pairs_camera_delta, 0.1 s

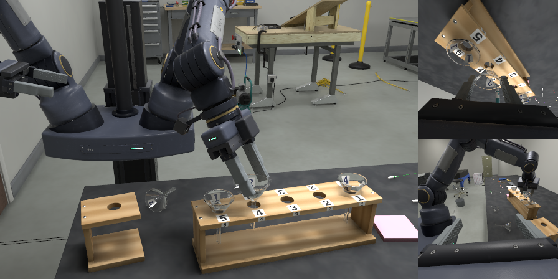R -342 -121 842, 97 17 18, 10 37 -92, 110. L 81 75 677, 44 89 11, 50 -34 80, 53. Camera 485, -1 -92 -40

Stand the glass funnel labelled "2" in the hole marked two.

R: position x=+0 y=+0 z=+0 rotation rx=-0.1 ry=+0.0 rz=+0.0 | L: position x=+0 y=-38 z=-16 rotation rx=+0.0 ry=+0.0 rz=-0.1 grip=-6
